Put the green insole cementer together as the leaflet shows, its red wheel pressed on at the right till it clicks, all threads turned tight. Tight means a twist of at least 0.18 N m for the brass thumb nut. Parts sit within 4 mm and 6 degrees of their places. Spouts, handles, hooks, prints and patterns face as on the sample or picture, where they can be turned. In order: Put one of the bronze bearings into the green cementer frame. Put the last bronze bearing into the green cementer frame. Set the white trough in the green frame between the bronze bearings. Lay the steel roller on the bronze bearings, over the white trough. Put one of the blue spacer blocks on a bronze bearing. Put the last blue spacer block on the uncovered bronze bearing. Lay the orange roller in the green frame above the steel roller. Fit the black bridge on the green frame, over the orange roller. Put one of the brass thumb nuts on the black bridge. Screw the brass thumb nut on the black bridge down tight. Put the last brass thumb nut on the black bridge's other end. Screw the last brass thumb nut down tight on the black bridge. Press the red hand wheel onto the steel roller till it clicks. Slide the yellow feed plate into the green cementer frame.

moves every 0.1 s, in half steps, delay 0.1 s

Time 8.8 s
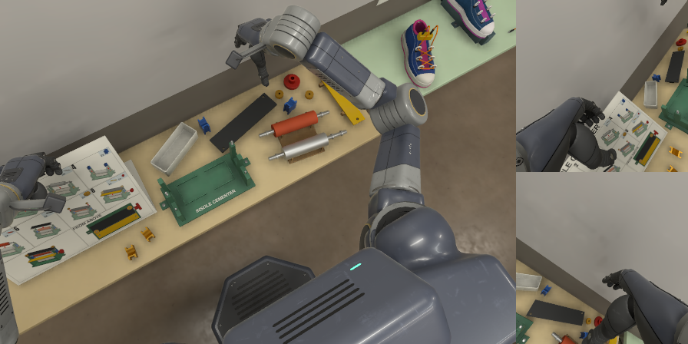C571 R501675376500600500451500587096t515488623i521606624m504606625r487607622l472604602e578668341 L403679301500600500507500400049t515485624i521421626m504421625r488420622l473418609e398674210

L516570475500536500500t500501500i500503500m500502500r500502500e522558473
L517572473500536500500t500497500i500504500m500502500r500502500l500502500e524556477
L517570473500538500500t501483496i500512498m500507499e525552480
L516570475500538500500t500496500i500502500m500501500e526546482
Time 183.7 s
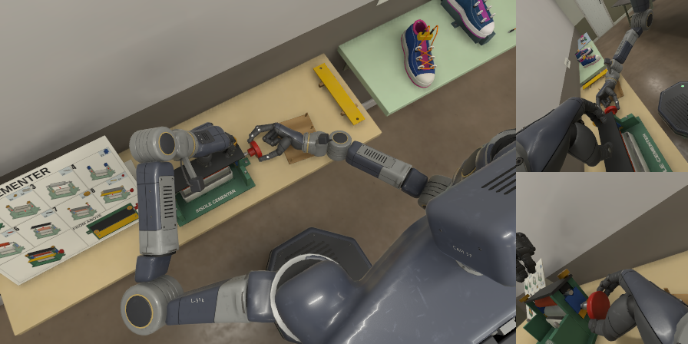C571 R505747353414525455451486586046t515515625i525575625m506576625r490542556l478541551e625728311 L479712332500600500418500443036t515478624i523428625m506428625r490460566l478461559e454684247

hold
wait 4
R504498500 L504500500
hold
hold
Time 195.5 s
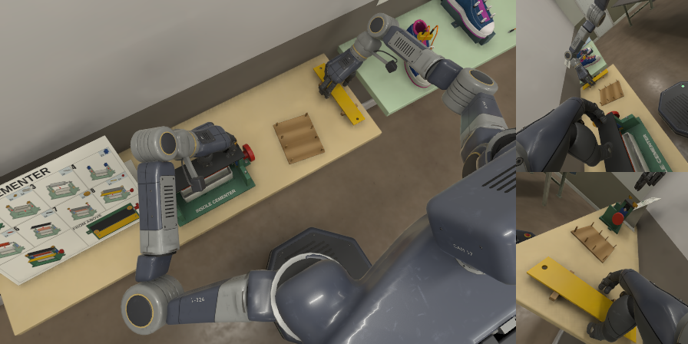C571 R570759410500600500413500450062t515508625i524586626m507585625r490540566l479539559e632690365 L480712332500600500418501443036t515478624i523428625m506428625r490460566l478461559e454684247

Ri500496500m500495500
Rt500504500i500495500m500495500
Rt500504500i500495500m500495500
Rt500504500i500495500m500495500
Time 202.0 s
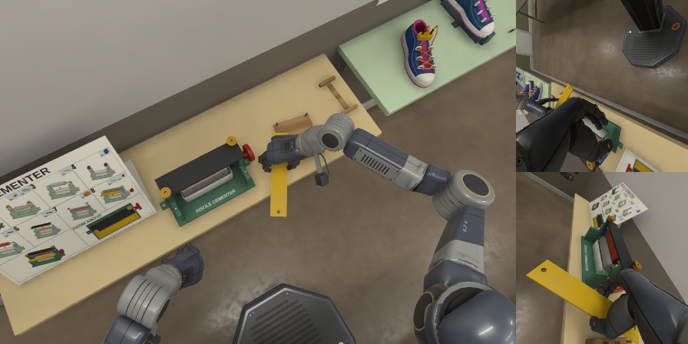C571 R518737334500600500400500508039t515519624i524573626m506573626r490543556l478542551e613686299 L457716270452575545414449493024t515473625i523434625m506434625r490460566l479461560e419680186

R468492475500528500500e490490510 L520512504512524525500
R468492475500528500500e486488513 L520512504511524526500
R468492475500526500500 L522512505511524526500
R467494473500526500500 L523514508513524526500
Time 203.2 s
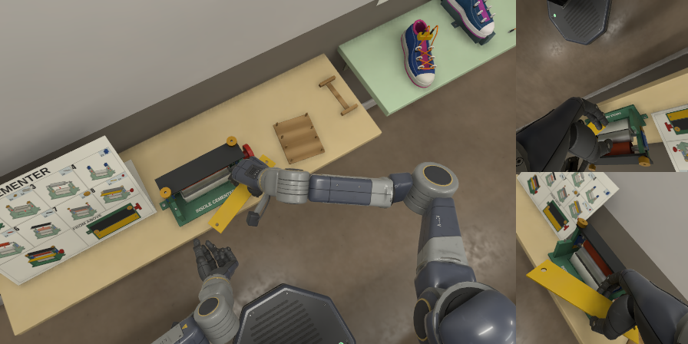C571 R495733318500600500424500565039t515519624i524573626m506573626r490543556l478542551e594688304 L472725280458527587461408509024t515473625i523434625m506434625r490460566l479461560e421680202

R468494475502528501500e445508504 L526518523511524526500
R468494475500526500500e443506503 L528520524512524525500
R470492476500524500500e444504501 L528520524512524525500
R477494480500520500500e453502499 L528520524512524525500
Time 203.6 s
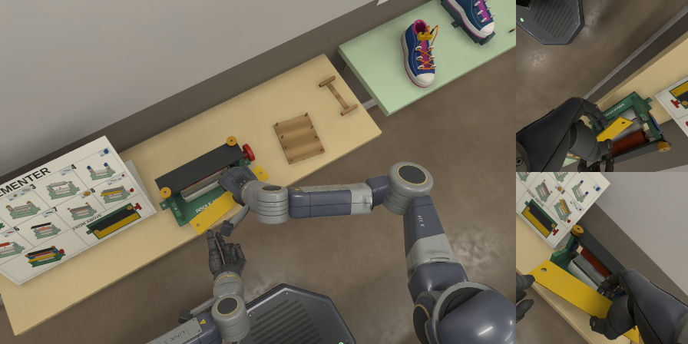C571 R488732313500600501439500579039t515519624i524573626m506573626r490543556l478542551e582690305 L478729287471511595482402506024t515473625i523434625m506434625r490460566l479461560e424682211

R482496483500518500500t502522495i499488497e462500499 L528520524512524525500
R483494486500516500500 L525518521511520522500
R484494487500512500500 L519512515506516517500
R491496491502508501500 L510506508504508509500
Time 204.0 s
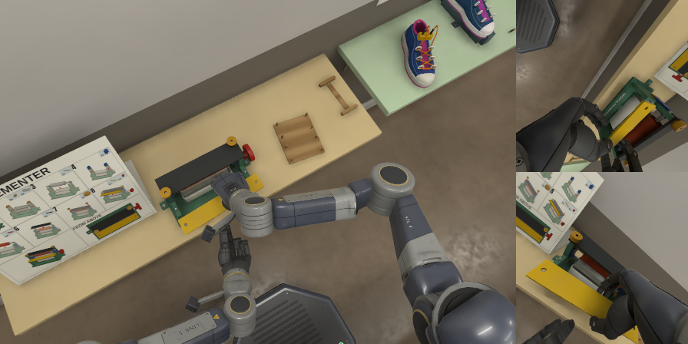C571 R484732310500600500449500586039t515518624i524572626m506573626r490543556l478542551e574690304 L484733292486501599499400500024t515473625i523434625m506434625r490460566l479461560e427683217

L502502501501502503500
L501498498
hold
hold
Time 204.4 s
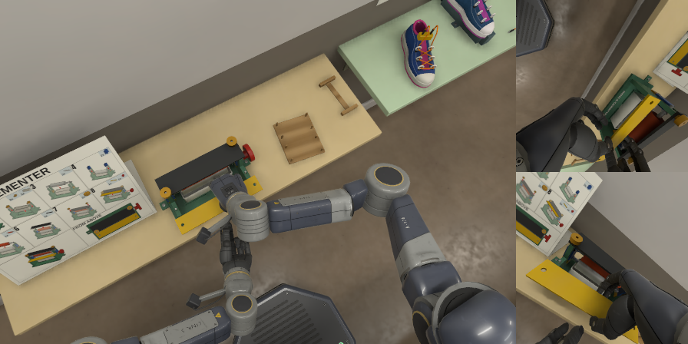C571 R483732310500600501450499587039t515518624i524572626m506573626r490543556l478542551e573690304 L484733292487500599500400500024t515473625i523434625m506434625r490460566l479461560e427683218

hold
hold
R501498498
hold
L499500497
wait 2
L501498498
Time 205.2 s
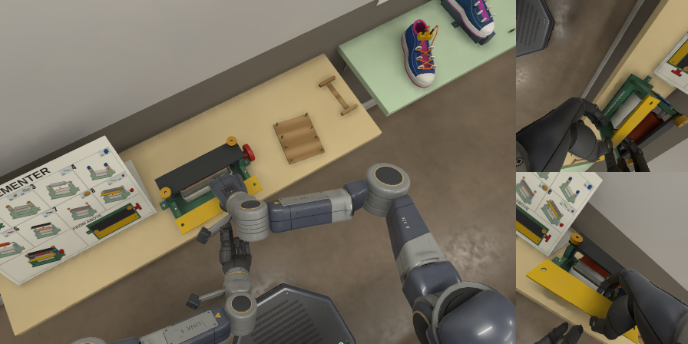C571 R483732310500600501450499587039t515518624i524572626m506573626r490543556l478542551e573690304 L484733292487500599500400500024t515473625i523434625m506434625r490460566l479461560e427683218

hold
L500498500
L493500512503500495500
L486504525506500489500
L484504530
L483500532
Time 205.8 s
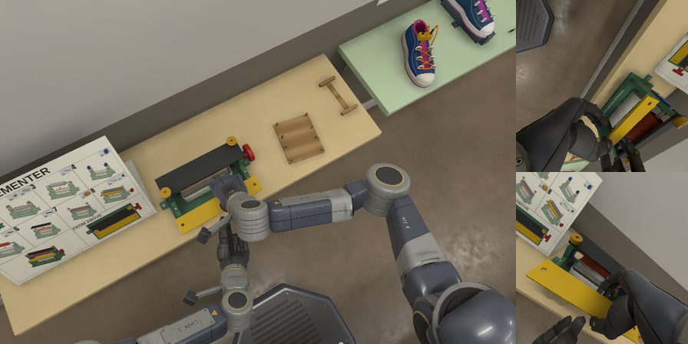C571 R483732310500600501450499587039t515518624i524572626m506573626r490543556l478542551e573690304 L482734296486498599496400498024t515473625i523434625m506434625r490460566l479461560e426682216

L484498530501502498500
L486498525
L493500512
hold
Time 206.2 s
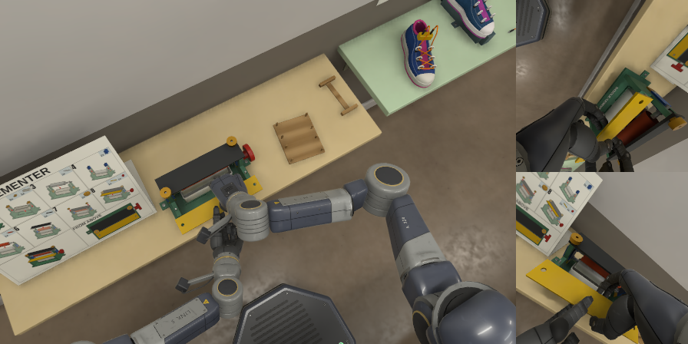C571 R483732310500600501450499587039t515518624i524572626m506573626r490543556l478542551e573690304 L478733302487498599495400497024t515473625i523434625m506434625r490460566l479461560e425680217

hold
Lt500495500i500503500m500504500
L501498498t500494500m500505500
Lt500494500i500504500m500505500
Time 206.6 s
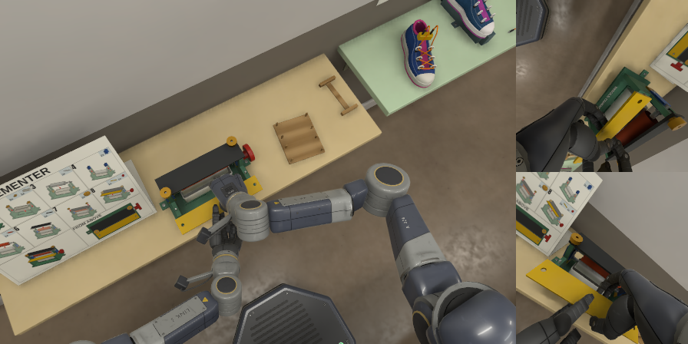C571 R483732310500600501450499587039t515518624i524572626m506573626r490543556l478542551e573690304 L478734303487498599495400497018t515469625i523436625m506437625r490460566l479461560e425680217

Lt500495500i500504500m500505500
Lt500495500i500504500m500505500
Lt500495500i500504500m500505500
Lt500495500i500504501m500505500
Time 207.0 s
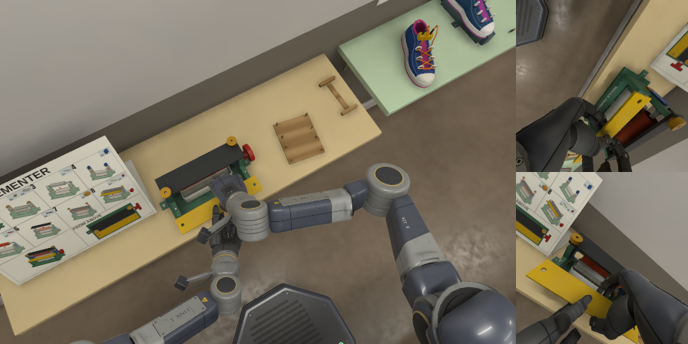C571 R483732310500600501450499587039t515518624i524572626m506573626r490543556l478542551e573690304 L478734303487498599495400497006t515463625i523441625m506443625r490460566l479461560e425680217

Lt500495500i500504501m500505500
Lt500500499i500505500m500501500
Lt500498499i500506499m500502499
Lt501486495i499506497m499507496r500500499l500500499
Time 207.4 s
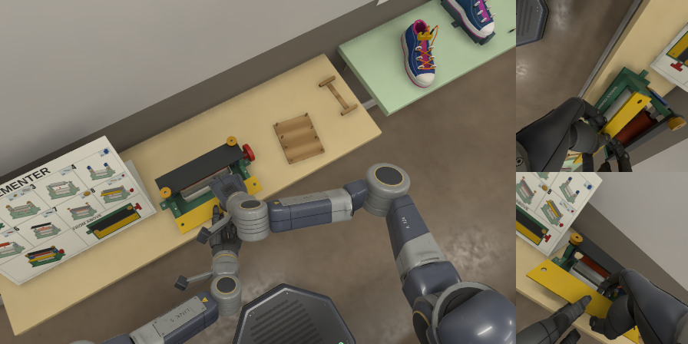C571 R483732310500600501450499587039t515518624i524572626m506573626r490543556l478542551e573690304 L478734302487498599495400497003t515463625i524445626m506445626r490460566l479461560e425680217

Lt502475490i498509496m499511494r500500497l500500497
Lt504468485i497512494m499514492l501500497
Lt503470486r500500497
Lm498515492r500500497l501499498
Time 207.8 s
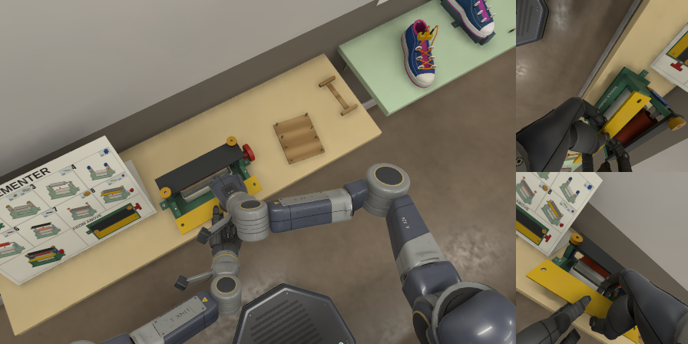C571 R483732310500600501450499587039t515518624i524572626m507572626r490543556l478542551e573690304 L478734303487498599495400497000t516460624i524446625m509446625r490460563l479461557e425680217

Ll501499498
Lr500500497l500500498
Rt502517497i499491498m500491497 Ll500500498
Rt500506499i499497499m500497499 Lt503470486r500499497l500500498
Rt500499500i500501500m500501500
Rt500498500i500502500m500502500 Lr500499498l500499498
Rt500497500i500503500m500503500
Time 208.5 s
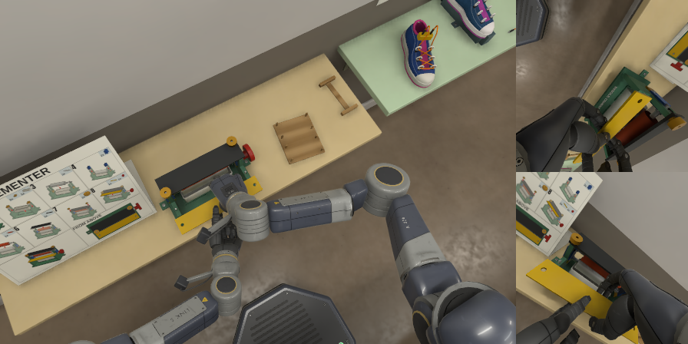C571 R483732310500600501450499587042t515516624i524574626m507574626r490543556l478542551e573690304 L478734303487498599495400497000t516460624i524445625m509446625r490459558l479460553e425680217

Rt500497500i500504500m500504500
Rt500493500i500509500m500509500r500498504l500499504 Lr500499499l500499499
Rt500495500r500499503l500499503
Rr500498507l501498506
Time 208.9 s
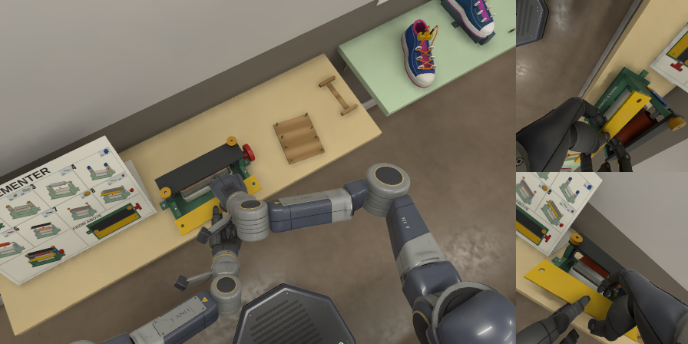C571 R483732310500600501450499587055t515511624i524581626m507581626r490542558l478541553e573690304 L478734303487498599495400497000t516459624i524445625m509445625r490458557l478459551e425680217

Rr500500504l501499503 Lt504471486m496516491r499498499
R501496498r500500504l500500503
R501480498r500500502l500500502
R506462501498498499500t500501500r500500502 Lm501514493
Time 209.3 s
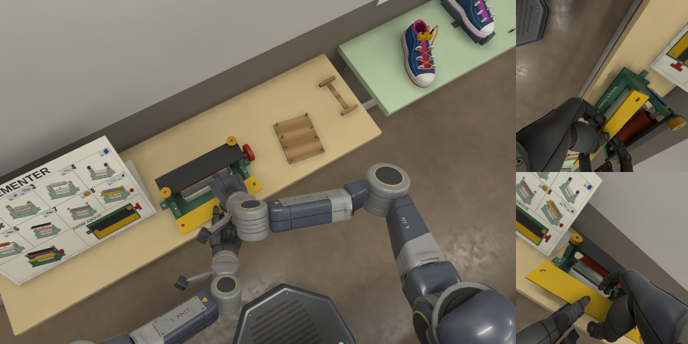C571 R483731310500600501450499587059t515509624i524584626m507584625r490541563l478540557e573689305 L478734303487498599495400497000t515459624i524445625m503446625r490457556l478458551e425680217

R525456512498490499500
R550458525500482500500r500500501l501500501e564482512
R572470535500474500500r500499501e596486508
R586482543500468500500e610492495 L502498501
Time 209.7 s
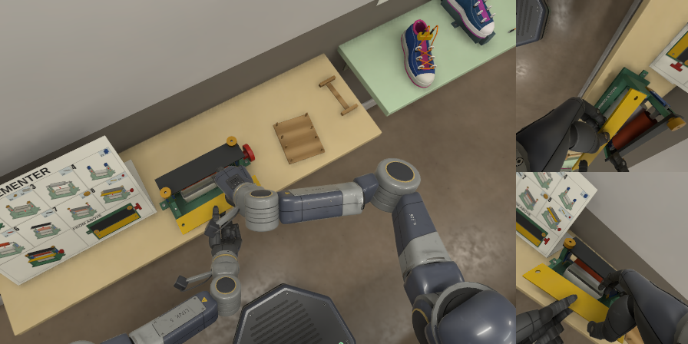C571 R490722314500600501442500581059t515510624i524584625m507584625r490541565l478539559e586686307 L478734302487498599495400497000t515459624i524445625m503446625r490457556l478458551e425680217

R591486546499466502500r500499501e617494482 L494502515498500504500
R589486545499466502500 L486504529497500505500
R584486542500466500500 L481506538497500505500
R576486540500470500500 L477506538497500505500t503471487i497514494
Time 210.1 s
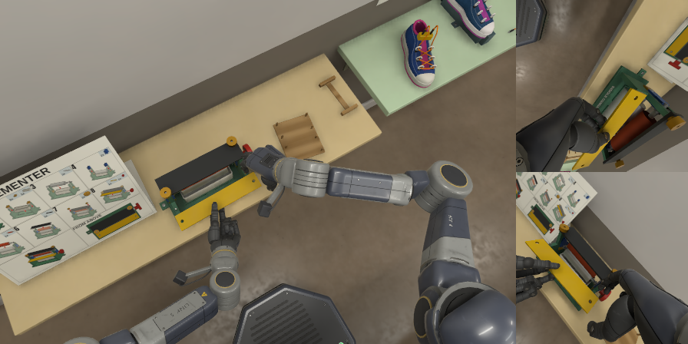C571 R510719324499600500423499564059t515510624i524584625m507584625r490540566l479539559e610685301 L476735307487499599497400499000t515459624i524445625m503446625r490457556l478458551e426678220

R559490530500478500500 L480506532
R538494519501484498500 L484508525
R518496508 L491504513
hold
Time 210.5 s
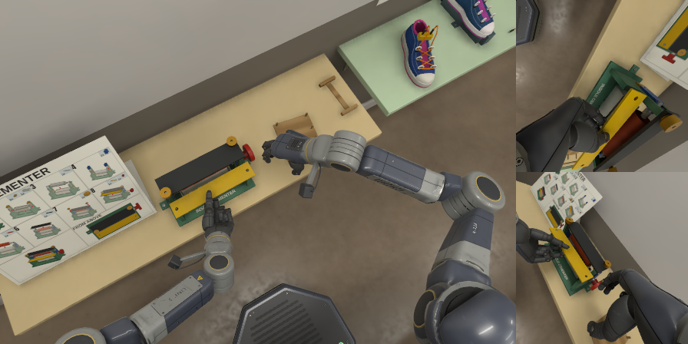C571 R522717331500600500414499551059t515510624i524584625m507584625r490540566l479539559e618684297 L472737314487500599499400500000t514459625i523445625m502446625r490457556l478458551e427676223

hold
hold
hold
hold
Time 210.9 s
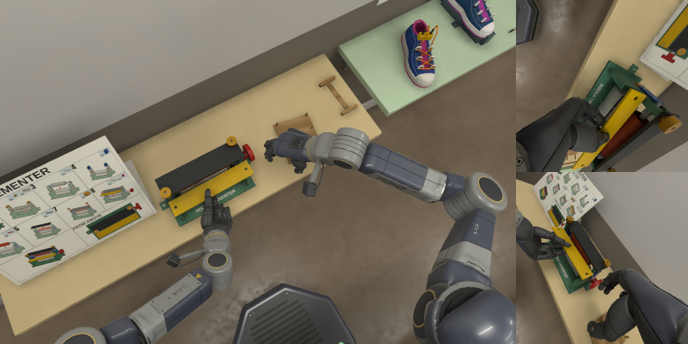C571 R522717331500600500414500551059t515510624i524584625m507584625r490540566l479539559e618684297 L472736315487500599499400500000t514459625i523445625m502446625r490457556l478458551e427676223

hold
L499500497499500506500
L499500497497498514500t503471486i497515494m503514492
L499500497498496515500
L499504497500498509500
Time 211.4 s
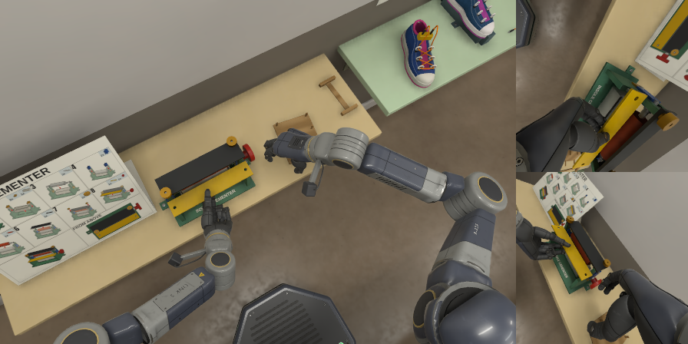C571 R522717331500600500414500551059t515510624i524584625m507584625r490540566l479539559e618684297 L471737314486500599507400501000t516460625i522445625m509446625r490457556l478458551e429676226

L499508497500500504500t501471486m496512494
L501508498
L501508498500500500500
L499508497m499514492
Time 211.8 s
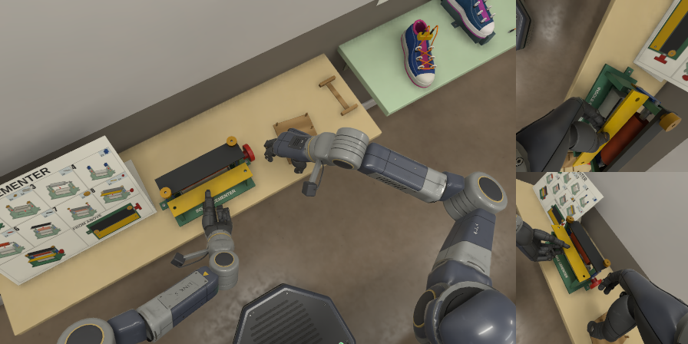C571 R522717331500600500414500551059t515510624i524584625m507584625r490540566l479539559e618684297 L471739315486501599509400502000t514459624i522445626m506445626r490457556l478458551e429677226

L499508497
L499508497
L499510497
L499510497
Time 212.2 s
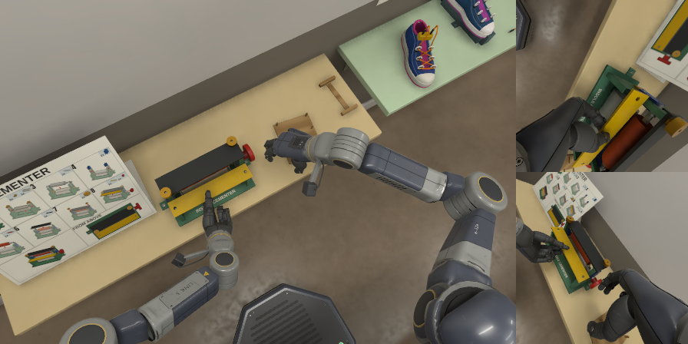C571 R522717331500600500414500551059t515510624i524584625m507584625r490540566l479539559e618684297 L472741315486501599509400502000t515460625i522445626m510446625r490457556l478458551e430678226

L499508497
L499506497
L499506497
hold
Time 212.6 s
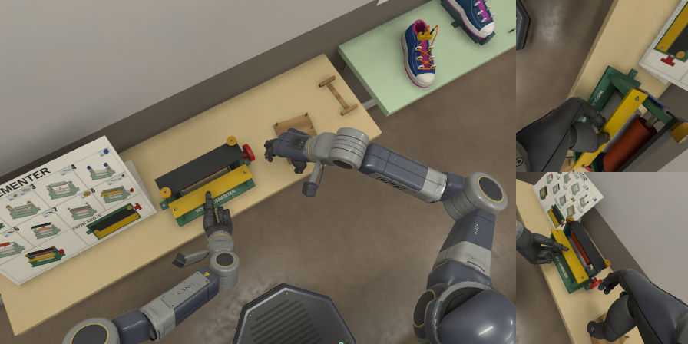C571 R522717331500600500414500551059t515510624i524584625m507584625r490540566l479539559e618684297 L471743315486500599509400502000t515460625i522445626m509446625r490457556l478458551e430680226

Lt501485494i500507497m497507497
Lt500499500i500499500m500500501
Lt500501500i500498500m501498500
Lt500502500i499497500m501497500
Lt500502499i499496500m501496499
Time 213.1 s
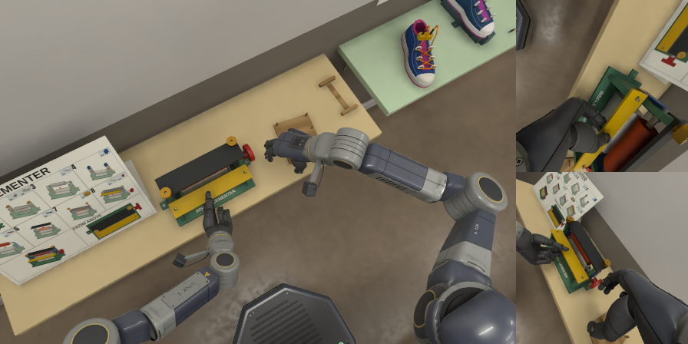C571 R522717331500600500414500551059t515510624i524584625m507584625r490540566l479539559e618684297 L471743314486501599509400502003t516462625i522444626m509445626r490457556l478458551e430680226

Lt500507499i500493500m500492499r500501502l500501501
Lt500510499i501493500m499492500r501504504l501503503
Lt500507500i501496500r500501505l500501504
Lt500503500r500501503l501501503
